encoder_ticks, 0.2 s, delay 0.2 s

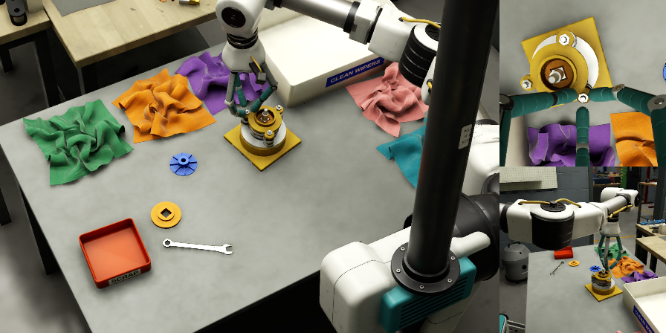R joints 90 22 -77 65 -105 98 163, 672 -78 97, -6 -7 -100, 52 85 -9, 15, tips 0 -14 200, 12 7 199, -12 7 200. Torso joints 195. Base. Camera -283 482 1468, 49 -30 -82, -45 -89 6
3067,2299,1177,2791,854,3167,3905,15,0,-14,200,12,7,199,-12,7,200,195,0,0,2048

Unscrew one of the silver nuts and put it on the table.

3061,2294,1174,2785,849,3164,3917,9,0,-10,200,9,6,199,-8,4,200,195,0,0,2048
